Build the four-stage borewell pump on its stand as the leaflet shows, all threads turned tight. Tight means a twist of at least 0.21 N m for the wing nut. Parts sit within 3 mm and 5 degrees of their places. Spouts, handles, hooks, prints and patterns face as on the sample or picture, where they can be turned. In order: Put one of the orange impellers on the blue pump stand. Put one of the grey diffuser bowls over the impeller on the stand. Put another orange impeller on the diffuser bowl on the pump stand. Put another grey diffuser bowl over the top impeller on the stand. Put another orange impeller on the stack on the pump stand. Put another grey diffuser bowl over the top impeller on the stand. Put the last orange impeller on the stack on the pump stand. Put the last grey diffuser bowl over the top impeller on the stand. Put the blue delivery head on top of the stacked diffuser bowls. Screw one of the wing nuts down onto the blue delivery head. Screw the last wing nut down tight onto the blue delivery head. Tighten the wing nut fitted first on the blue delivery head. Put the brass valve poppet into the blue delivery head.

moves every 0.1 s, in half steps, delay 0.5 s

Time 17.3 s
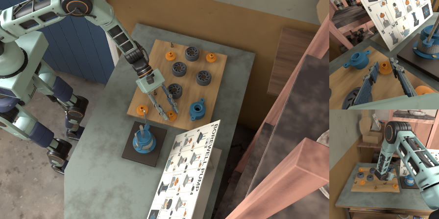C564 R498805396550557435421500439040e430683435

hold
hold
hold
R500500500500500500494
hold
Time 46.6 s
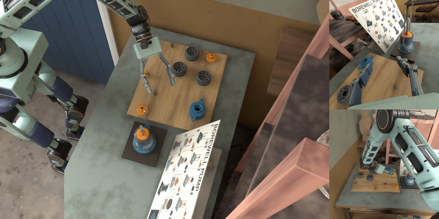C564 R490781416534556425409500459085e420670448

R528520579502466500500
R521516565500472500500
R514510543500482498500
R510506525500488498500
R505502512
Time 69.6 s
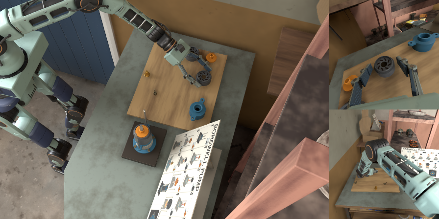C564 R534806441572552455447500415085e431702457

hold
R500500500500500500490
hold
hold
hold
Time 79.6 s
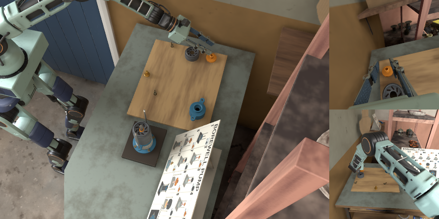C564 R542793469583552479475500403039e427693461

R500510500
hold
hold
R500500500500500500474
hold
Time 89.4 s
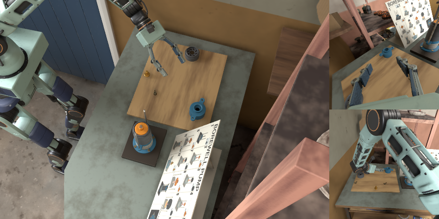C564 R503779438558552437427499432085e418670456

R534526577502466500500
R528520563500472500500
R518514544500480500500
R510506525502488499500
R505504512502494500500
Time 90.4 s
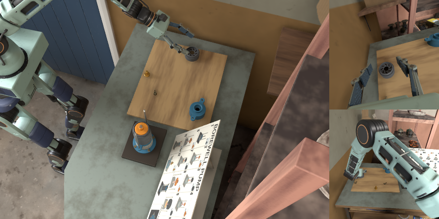C564 R518791474581553476472500404085e420681465

R504508499
R509520498
R514538495
R516550494
R514552495
R511544497
R504532499
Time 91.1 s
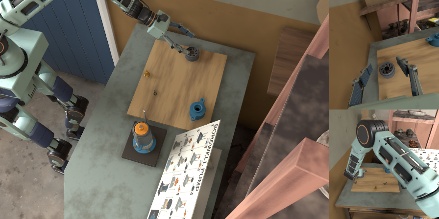C564 R519792474581554477473500404085e421681465

R500522500
R500508500500498498500
R500502500
R500500500500500500500
R500500500500500500473
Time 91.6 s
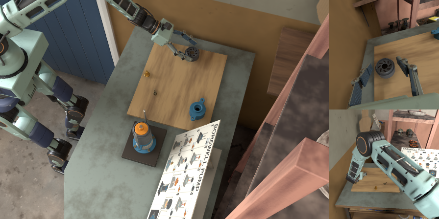C564 R523804473581554477472500404085e425692466

hold
hold
hold
hold
hold
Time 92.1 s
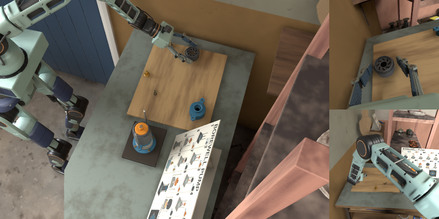C564 R523806473582553477473500404085e425695466

hold
R500500500500500500490
hold
hold
hold
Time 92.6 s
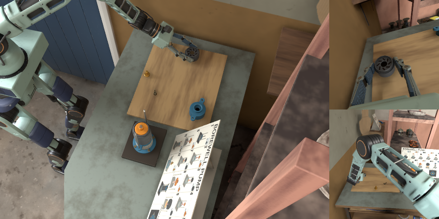C564 R523806473582553477473500404065e425695466

hold
R500486500500504500500
R500468500500510500500
R496446493500520500500e490468498
R490432481500528500500
R480426456500532502500
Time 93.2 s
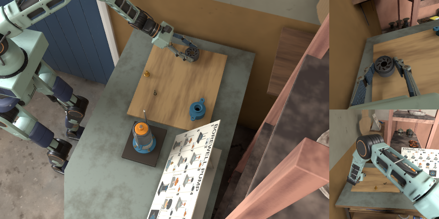C564 R523806473582553477473500404065e425695466

R470426437500532502500
R464434421500530500500
R460444412500530500500
R459448407498530500500
R461450410498532500500
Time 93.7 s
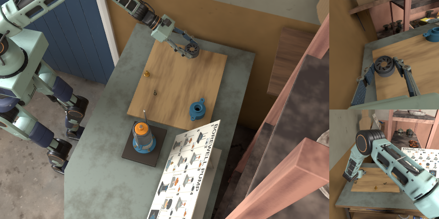C564 R522796471578553467460500408065e423689466

R459450407500534500500
R459450409500532500500
R457448407498532501500
R459450409500532502500
R459450409500532500500
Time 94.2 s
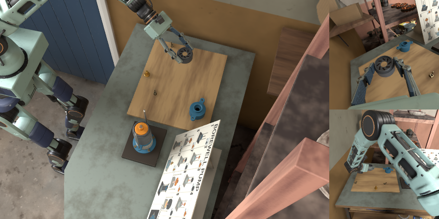C564 R512779450566553447437500422065e418673459

R459450407498532500500
R459450409498532500500e487474460
R459450409500532500500
R459454409500530500500
R457460407500532500500
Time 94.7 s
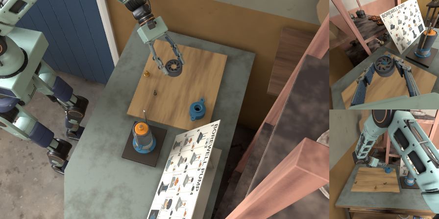C564 R500765426547554430417500444065e414662451

R456472404500532502500
R454482402498532501500
R456494404498532500500
R457502407500530500500
R465504425500524500500
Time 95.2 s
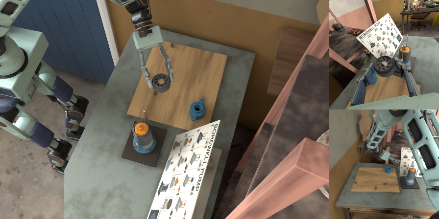C564 R489751401525554419404501471065e409654440

R474502446500516500500
R484502471498510500500
R494502484
hold
hold
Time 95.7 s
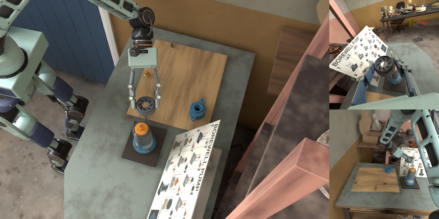C564 R476748375500554416400500500065e410653431

hold
hold
hold
R500512500
R498528500
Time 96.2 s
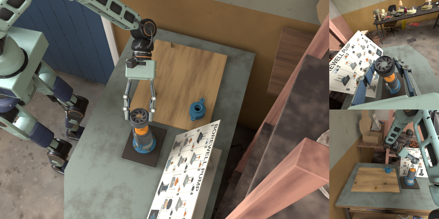C564 R472748367493553415400500509065e411654429

R498550500
R500566502
R500568500
R500560500
R500542500502500500500
R500526500
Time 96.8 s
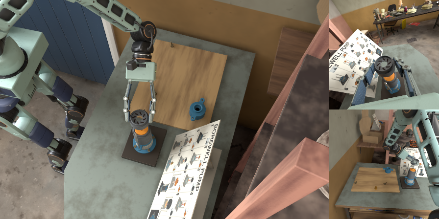C564 R472752367493553415400501509065e412655429

R500518500
R500514500
hold
hold
R500502500500500500513
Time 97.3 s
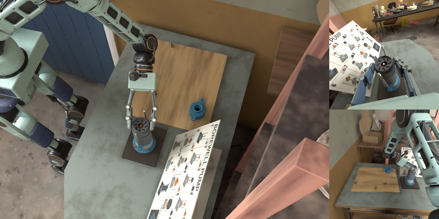C564 R472767367492553416400500509065e419664430

R500500500
hold
R498498500
hold
hold
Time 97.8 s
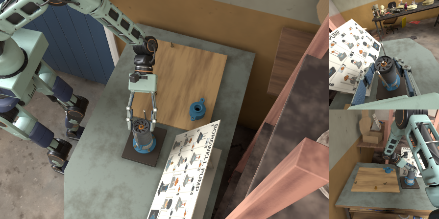C564 R472769367493553415400500509065e420666430

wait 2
R501496513500498500500
R503492530500496500500
R506484557500490500500
R510478577500486500500
R518482585500484500500
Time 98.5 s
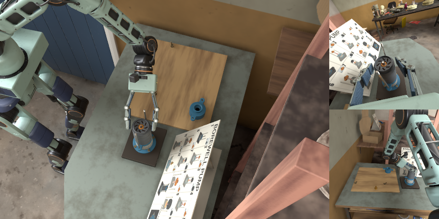C564 R472769367493553415400500509078e420666430

R533492576500482500479
R558510564502482500500
R582526553502482500500
R593534540500482500500
R597538534500482500500
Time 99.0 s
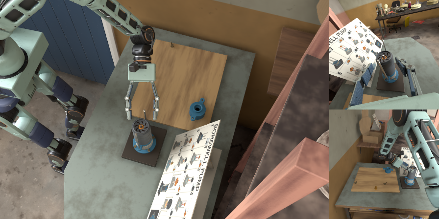C564 R473766378499553415400500502078e417662435

R597540532500480500500
R598540530500480500500
R596538530500480498500
R588536528500482498500
R571530522500484498500
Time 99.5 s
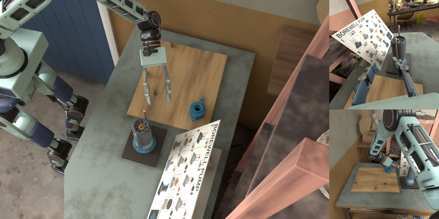C564 R491769395512553416401500485057e422669442

R554522515500488498500
R533512508500492498500
R516506504
R506500500
hold
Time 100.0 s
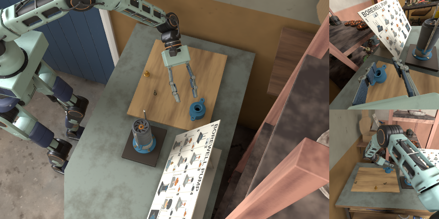C564 R516780403525554419405499470057e431689444

hold
R500500500
hold
hold
R501510496
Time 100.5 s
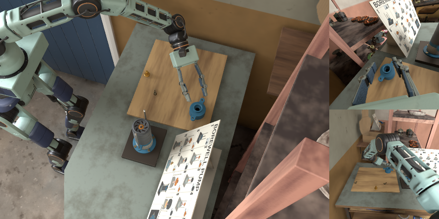C564 R524783406530554421407500464057e433696445

R504522491
R506538483e509530488
R509548482500498500500e510536486
R506550485
R504544493
R501532496
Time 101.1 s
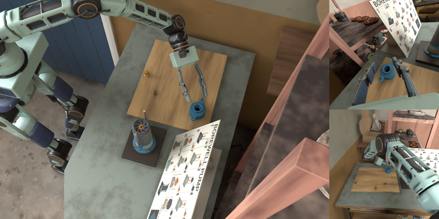C564 R524784405530554421407500464057e433696445

R500520498
R500510498
hold
R500500500
R500500500500500500473
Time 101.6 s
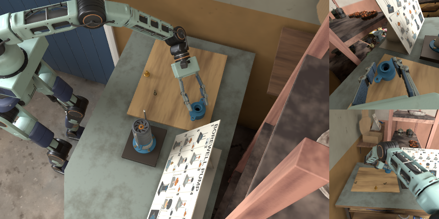C564 R526796401531553421407500464057e435706443

hold
hold
hold
hold
hold
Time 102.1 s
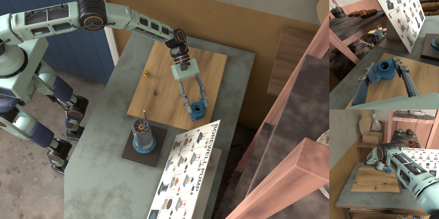C564 R526798401531553421407500463057e435708443

hold
R500500500500500500490
hold
hold
hold
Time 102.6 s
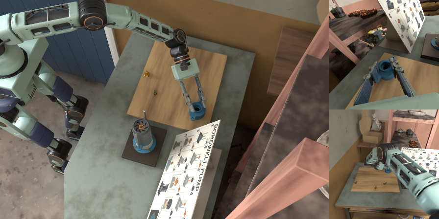C564 R526798401531553421407500463037e435708443

hold
R500486500
R500470500
R497440497500496500500
R489416495
R475402485498496500500
R463404476498496500500
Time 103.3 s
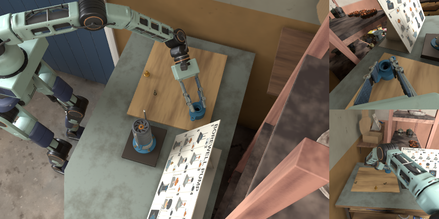C564 R526798401531553421407500463037e435708443

R454410470500496500500
R450412469500496500500e454402476
R447414466498496500500
R445414466498496500500
R443416465
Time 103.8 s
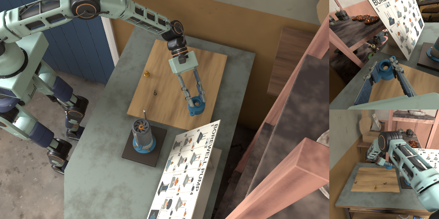C564 R523782400533554423408500460037e432690442

R443418463498498501500
R440426460498496500500
R432434458500496500500
R423452452500496500500
R420470447498496500500
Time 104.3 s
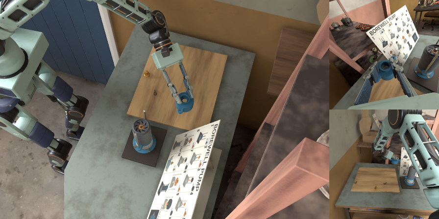C564 R509759391538554425410501455037e418663436

R418488447498496501500
R421498452500496502500
R435500461
R453500472498500500500
R475500484
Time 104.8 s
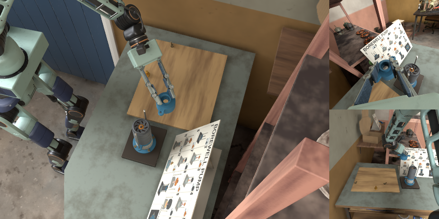C564 R491741379541554427412501452037e398644431

R487498493
R495498497500500500500
R498498500
hold
hold
